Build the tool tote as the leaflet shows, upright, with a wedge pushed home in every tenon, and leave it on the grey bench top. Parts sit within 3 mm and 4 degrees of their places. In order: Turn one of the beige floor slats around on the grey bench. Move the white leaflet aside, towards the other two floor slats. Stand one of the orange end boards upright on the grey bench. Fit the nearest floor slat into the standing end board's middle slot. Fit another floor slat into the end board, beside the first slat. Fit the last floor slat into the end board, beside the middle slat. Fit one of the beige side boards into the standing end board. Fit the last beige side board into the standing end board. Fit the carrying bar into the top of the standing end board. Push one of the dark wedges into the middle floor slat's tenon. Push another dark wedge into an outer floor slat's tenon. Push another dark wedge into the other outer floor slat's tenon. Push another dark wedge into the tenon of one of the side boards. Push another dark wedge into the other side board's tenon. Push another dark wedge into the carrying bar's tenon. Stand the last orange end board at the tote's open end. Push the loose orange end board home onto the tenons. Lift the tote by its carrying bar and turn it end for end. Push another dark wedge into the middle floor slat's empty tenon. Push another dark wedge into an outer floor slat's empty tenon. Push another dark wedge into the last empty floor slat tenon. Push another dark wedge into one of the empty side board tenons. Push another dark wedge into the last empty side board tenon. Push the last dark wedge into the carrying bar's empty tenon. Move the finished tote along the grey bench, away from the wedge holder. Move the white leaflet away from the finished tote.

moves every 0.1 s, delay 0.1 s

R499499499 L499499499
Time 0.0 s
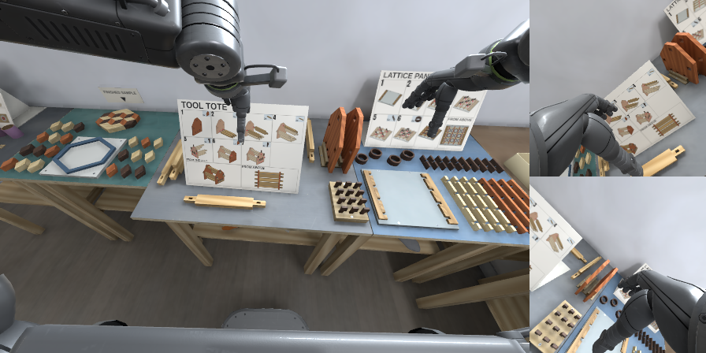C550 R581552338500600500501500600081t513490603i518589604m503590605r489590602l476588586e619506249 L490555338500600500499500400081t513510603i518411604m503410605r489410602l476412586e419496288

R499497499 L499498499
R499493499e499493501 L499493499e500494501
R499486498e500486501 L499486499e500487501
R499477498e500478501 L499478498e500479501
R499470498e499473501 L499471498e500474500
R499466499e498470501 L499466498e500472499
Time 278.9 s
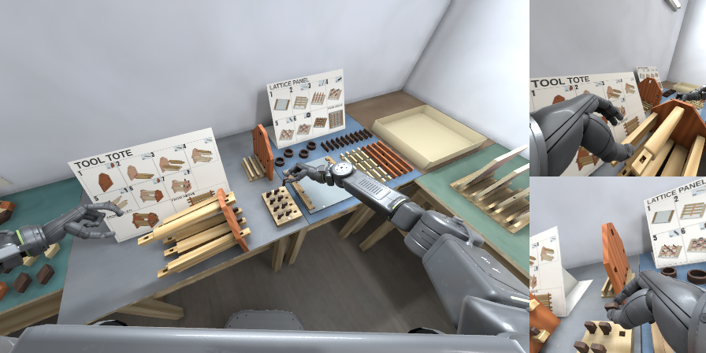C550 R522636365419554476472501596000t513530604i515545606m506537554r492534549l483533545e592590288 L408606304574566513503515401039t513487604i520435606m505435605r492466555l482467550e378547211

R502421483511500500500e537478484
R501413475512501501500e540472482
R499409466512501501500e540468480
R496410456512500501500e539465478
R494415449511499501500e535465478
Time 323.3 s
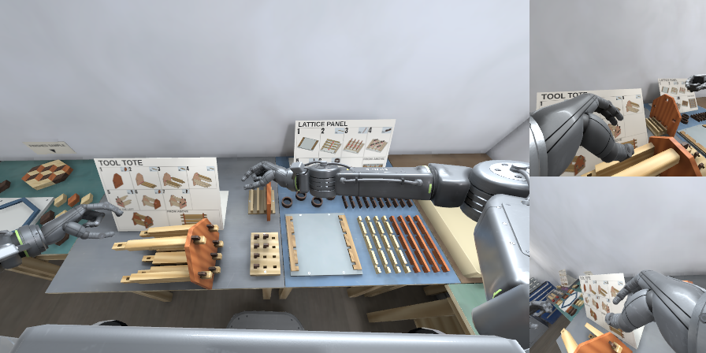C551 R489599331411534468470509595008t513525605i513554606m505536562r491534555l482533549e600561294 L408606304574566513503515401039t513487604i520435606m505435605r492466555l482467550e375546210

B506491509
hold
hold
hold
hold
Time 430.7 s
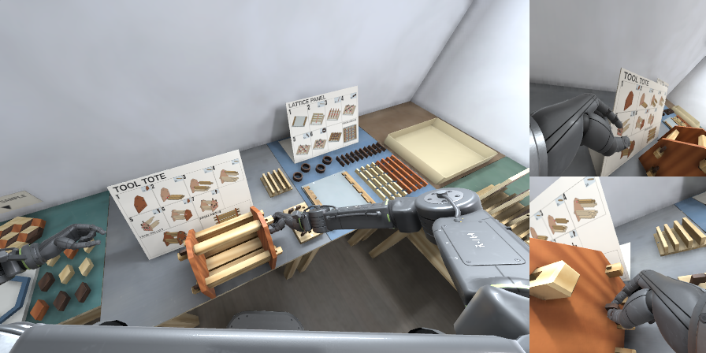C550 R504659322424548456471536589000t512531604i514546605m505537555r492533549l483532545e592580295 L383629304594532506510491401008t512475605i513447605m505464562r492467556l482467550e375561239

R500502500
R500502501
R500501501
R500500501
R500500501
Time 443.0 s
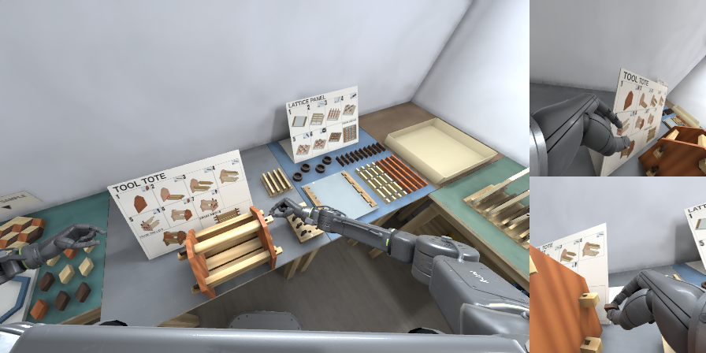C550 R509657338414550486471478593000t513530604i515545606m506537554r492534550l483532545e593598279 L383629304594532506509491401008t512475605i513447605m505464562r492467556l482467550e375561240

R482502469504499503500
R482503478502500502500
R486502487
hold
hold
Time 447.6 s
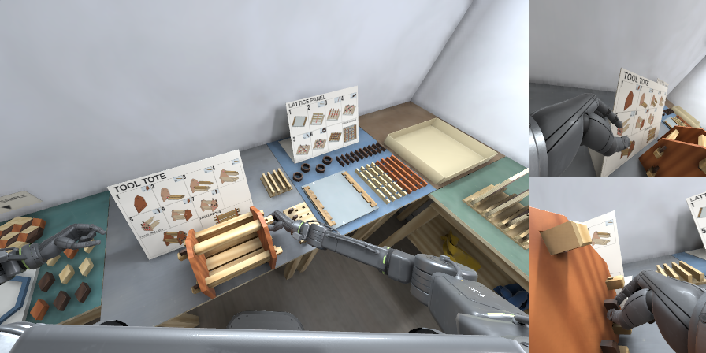C550 R501660329415550487476484596000t513530604i515545606m506537554r492534550l483532545e592605271 L383629304594532506510491401008t512475605i513447605m505464562r492467556l482467550e375561240

R502499498505500502500
R502499497505500502500
R501499498505499502500
R501499498505499502500
R501499498505499502500
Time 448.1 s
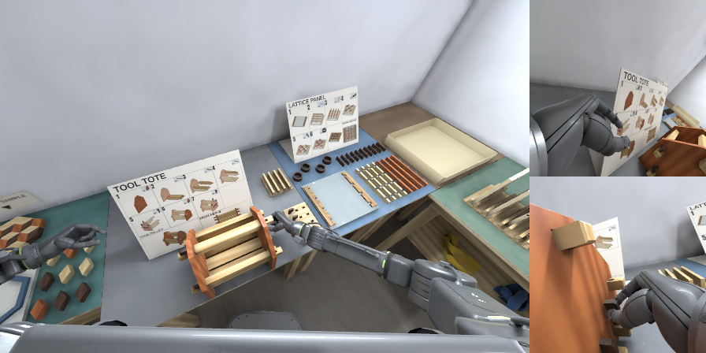C550 R501660328413549490476477595000t513530604i515545606m506537554r492534550l483532545e591606269 L383629304594532506510491401008t512475605i513447605m505464562r492467556l482467550e375561240

R501499498505500502500
R501499498505500502500
R501499498505500502500
R502499498505499502500
R502499498
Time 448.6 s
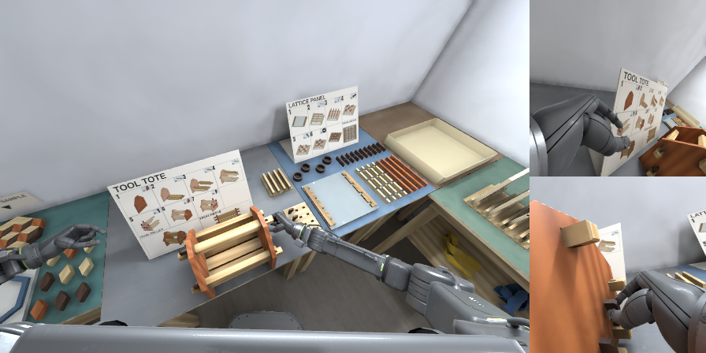C550 R501660328412547493476470592000t513530604i515545606m506537554r492534550l483532545e590608267 L383629304594532506510491401008t512475605i513447605m505464562r492467556l482467550e375561240

hold
hold
hold
R501500499498500500500
R501501500497501499500
R501502500
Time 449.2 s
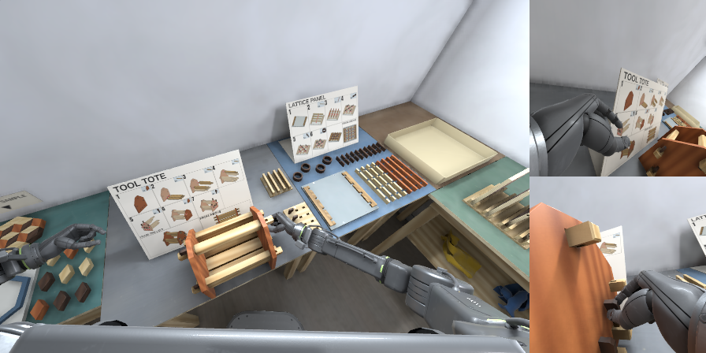C550 R501660328412547493476468592000t513530604i515545606m506537554r492534550l483532545e590608267 L383629304594532506510491401008t512475605i513447605m505464562r492467556l482467550e375561240

R501502499498500499500
R501502499
R502502498
R502501497
hold
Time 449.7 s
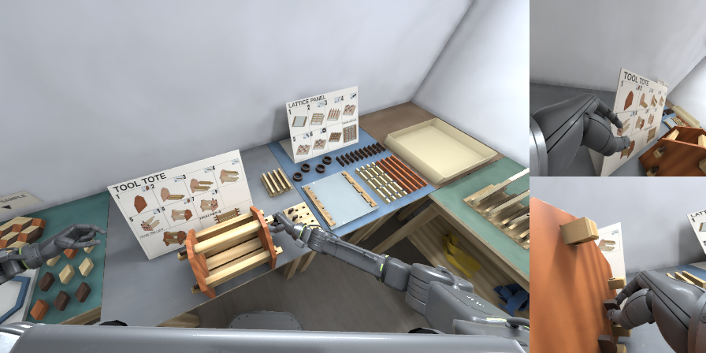C550 R501661328412547492476471593000t513530604i515545606m506537554r492534550l483532545e590608267 L383629304594532506510491401008t512475605i513447605m505464562r492467556l482467550e375561240

R502500497
R502500497
R501501499498500499500
R500501501494500497500
R498501504489500495500
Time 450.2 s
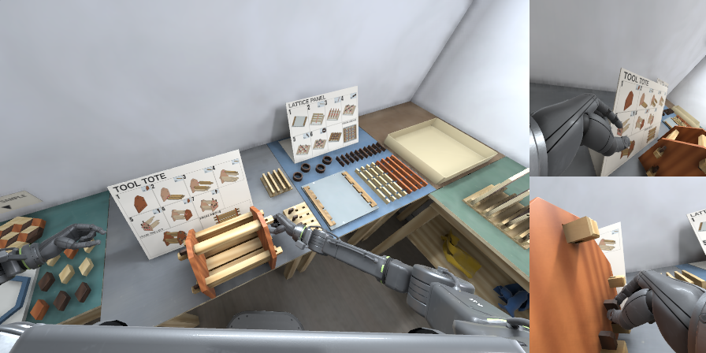C550 R502661327412548492476471593000t513530604i515545606m506537554r492534550l483532545e590608267 L383629304594532506510491401008t512475605i513447605m505464562r492467556l482467550e375561240

R497502505485500493500
R497503507482500492500
R497504507482500491500
R499503505487500493500
hold
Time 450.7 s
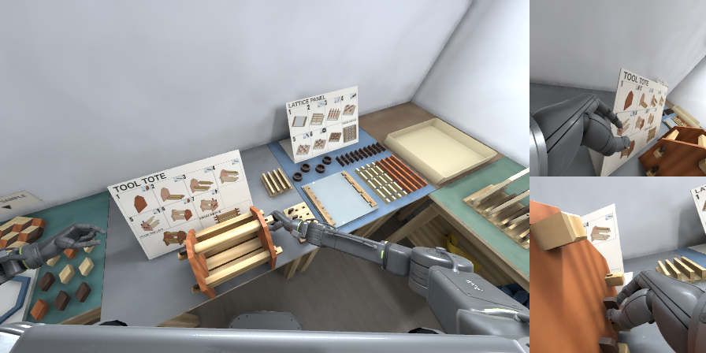C550 R500663329417553481474495596000t514530604i515545606m506537554r492534550l483532545e591600278 L383629304594532506510491401008t512475605i513447605m505464562r492467556l482467550e375561239

hold
hold
R501500499
R501500499500500500500
hold
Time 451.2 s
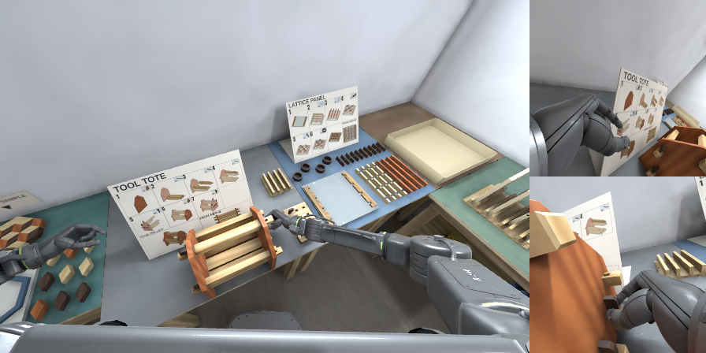C550 R500663330419554479474499597000t514530604i515545606m506537554r492534550l483532545e591599280 L383629304594532506510491401008t512475605i513447605m505464562r492467556l482467550e375561240

hold
R501500499501500500500
R501499499503500501500
R501499498504500501500
R501499498505500502500
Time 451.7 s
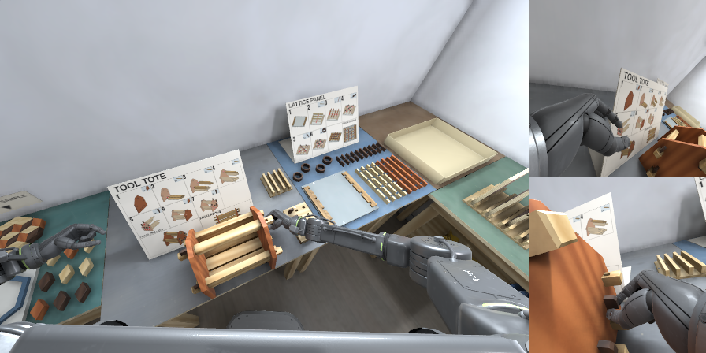C550 R500663330419554480474497597000t514530604i515545606m506537554r492534550l483532545e592600279 L383629304594532506510491401008t512475605i513447605m505464562r492467556l482467550e375561239

R501499498505500502500
R501499498506500502500
R501499498505500502500
R501499498505499502500
R501498498505499502500
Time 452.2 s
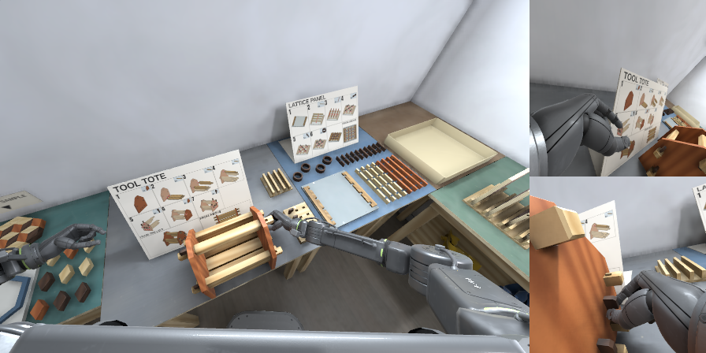C550 R500663329417554483474490596000t514530604i515545606m506537554r492534550l483532545e591602275 L383629304594532506510491401008t512475605i513447605m505464562r492467556l482467550e375561240

R501498498505500502500
R501498498505500502500
R501498498506500502500
R501499498505500502500
R501499499505500502500
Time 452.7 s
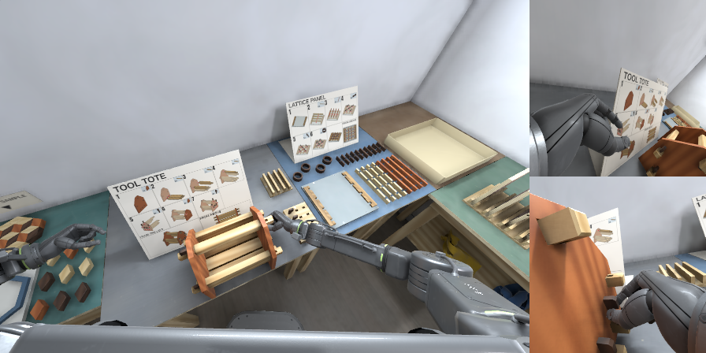C550 R500662329416553487474482595000t514530604i515545606m506537554r492534550l483532545e591605272 L383629304594532506510491401008t512475605i513447605m505464562r492467556l482467550e375561240

R501499498505500502500
R501499498505500502500
R501499498505500501500
R501499498505499501500
R502498498505499502500
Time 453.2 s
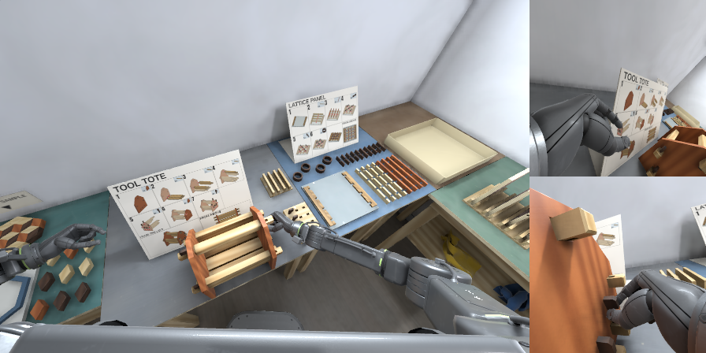C550 R500662329415552490474476593000t514530604i515545606m506537554r492534550l483532545e590606270 L383629304594532506510491401008t512475605i513447605m505464562r492467556l482467550e375561240

R502499498505500502500
R501499498505500502500
R501499498505500502500
R501498498506500502500
R501498498505500502500
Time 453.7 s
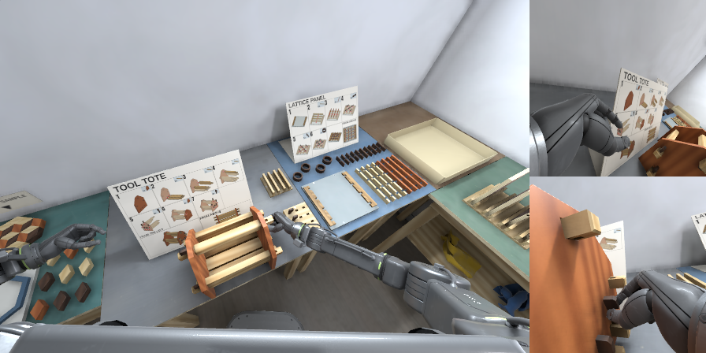C550 R501662329414550493474469591000t514530604i515545606m506537554r492534550l483532545e589608268 L383629304594532506510491401008t512475605i513447605m505464562r492467556l482467550e375561240

R501499498504500501500
hold
hold
hold
R501500499498500501500
R501502499496499501500
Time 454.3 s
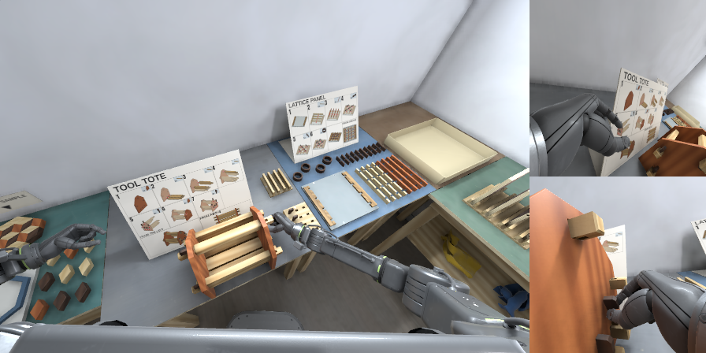C550 R501661328413550495474465590000t514530604i515545606m506537554r492534550l483532545e589609267 L383629304594532506510491401008t512475605i513447605m505464562r492467556l482467550e375561240

R501503499496499501500
R501503499
R501502499
R502502498
hold
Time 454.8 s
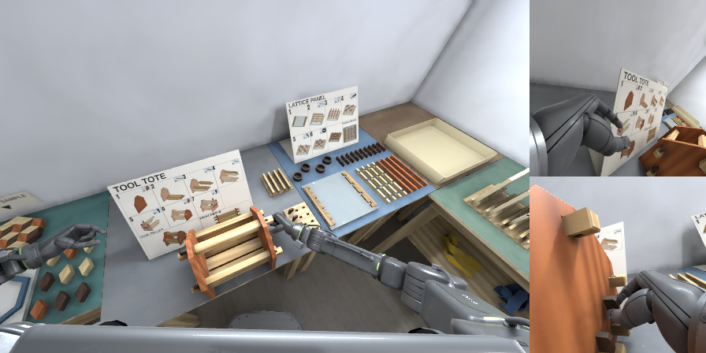C550 R501663328413548492474468591000t514530604i515545606m506537554r492534550l483532545e588609268 L383629304594532506510491401008t512475605i513447605m505464562r492467556l482467550e375561239

R502501497
R502500497
R502500497
R501501498497500499500
R500501500494500497500
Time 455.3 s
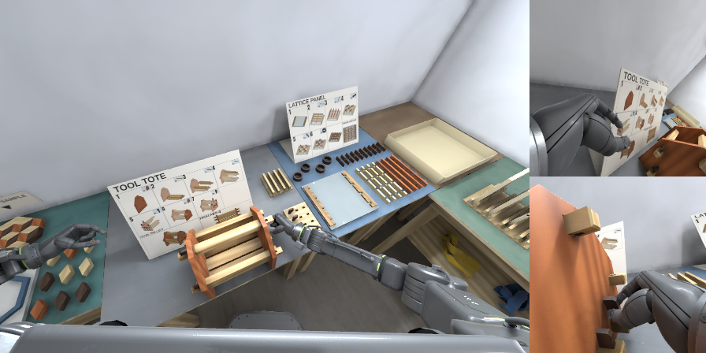C550 R501663328413549492474468591000t513530604i515545606m506537554r492534550l483532545e589609268 L383629304594532506510491401008t512475605i513447605m505464562r492467556l482467550e375561240

R499501503489500495500
R498502505485500493500
R497503506483500492500
R498504506482500491500
R499503504487500493500
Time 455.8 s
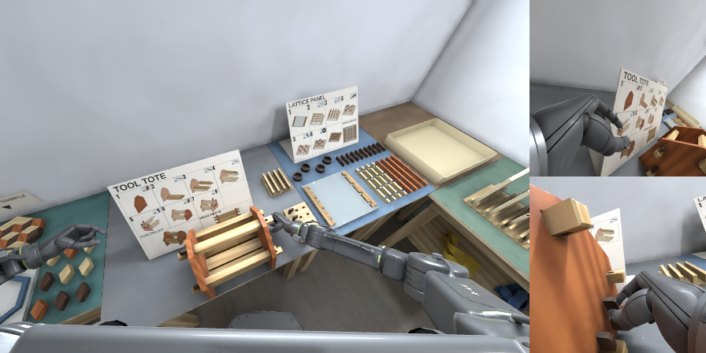C550 R500664329416552484472484595000t513530604i515545606m506537554r492534550l483532545e590605274 L383629304594532506510491401008t512475605i513447605m505464562r492467556l482467550e375561240

hold
hold
hold
hold
hold
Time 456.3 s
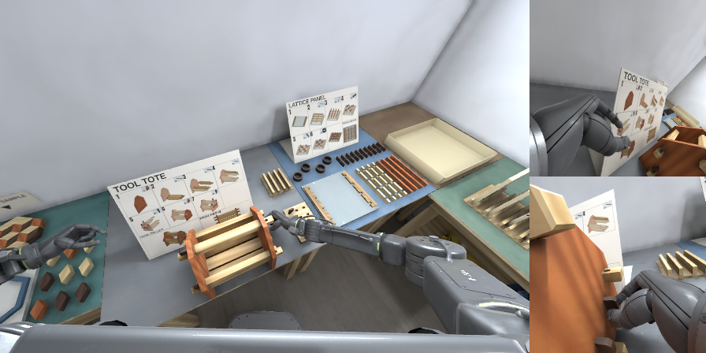C550 R500665330420555478472497596000t513530604i515545606m506537554r492534550l483532545e590600280 L383629304594532506510491401008t512475605i513447605m505464562r492467556l482467550e375561239

Rt501505498i501495498
Rt499500500i500499500
Rt500499500i500501500
Rt500498500i500501500
Rt500498500i500502499
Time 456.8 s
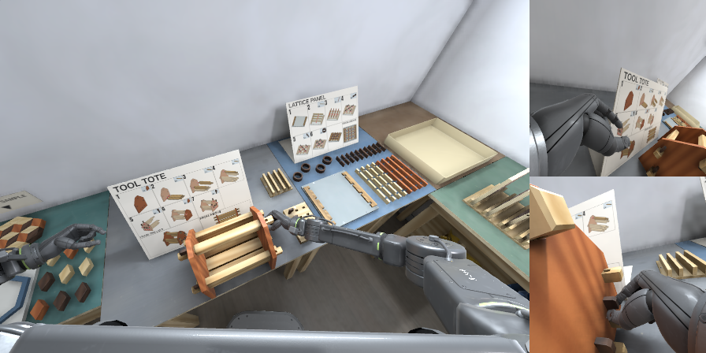C550 R500665330420555478472497596000t513529604i515547607m506537554r492534550l483532545e590600280 L383629304594532506510491401008t512475605i513447605m505464562r492467556l482467550e375561239

Rt500498500i499504500
Rt500495500i498512499m500500503r500500502l500500501
Rt500494500i498514498m500500505r500500503
Rt500495500i498508498m500500505r500500503l500501503
Ri499502499m500500502r500501503l500500503
